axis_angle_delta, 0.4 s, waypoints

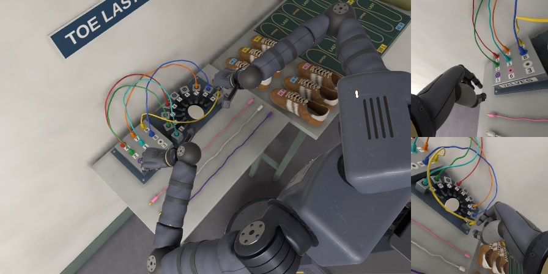R 528 -122 211, 5 -20 -98, 99 15 2, 4, tips 15 33 124, 16 61 126, 6 44 74, -10 40 66, -22 39 60. L 514 250 143, 11 28 -95, -87 -44 -23, 5, tips 15 -33 124, 16 -61 125, 7 -44 74, -10 -40 66, -21 -39 60. Base. Camera 110 329 1056, 35 -29 -89, -69 -73 -3

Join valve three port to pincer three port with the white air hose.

right position: -5.4 -8.2 -7.5; rotation: -0.99 -0.07 -0.10 23.3; gripper: 0.4; thumb: 0.0 0.0 0.0; index: 0.0 0.0 -0.1; middle: 0.0 0.0 -0.1; ring: 0.0 0.0 0.0; little: 0.0 0.0 0.0
left position: -7.3 1.1 -3.1; rotation: 0.77 0.51 -0.37 26.1; gripper: 0.5; thumb: 0.0 0.0 0.0; index: -0.1 -0.1 0.0; middle: 0.0 0.0 0.0; ring: 0.0 0.0 0.0; little: 0.0 0.0 0.0
base: 0.0 0.0 0.0
